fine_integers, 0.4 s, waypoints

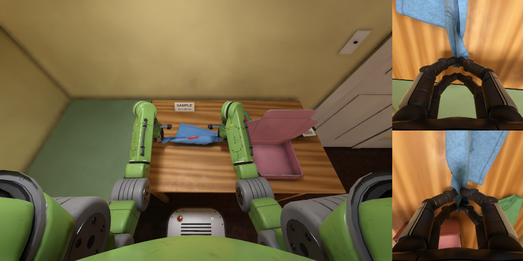R 509 -147 88, 8 0 -100, 100 0 8, 0, tips 18 -4 147, 18 10 146, -18 7 148, -18 -7 148. L 509 207 88, 8 0 -100, -100 0 -8, 0, tips 19 6 148, 18 -9 147, -18 -5 147, -18 4 147. Base. Head 0 57. Camera 103 0 798, 54 0 -84, 0 -100 0
50887,-14717,8820,21740,21818,869,0,1755,-383,14685,1842,1041,14606,-1842,733,14818,-1842,-742,14794,50908,20739,8843,-21803,21771,-885,0,1919,647,14753,1842,-882,14748,-1842,-475,14694,-1842,440,14690,0,0,0,3,9985

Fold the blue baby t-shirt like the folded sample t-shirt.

47037,-14797,6247,22047,21937,415,0,1837,2553,12709,1842,-2898,11952,-1842,-3721,11537,-1842,3637,11513,47097,20752,6299,-22015,21964,-467,0,1832,-2491,12684,1842,3373,11679,-1842,3466,11654,-1842,-3495,11653,11,8,0,16,9984
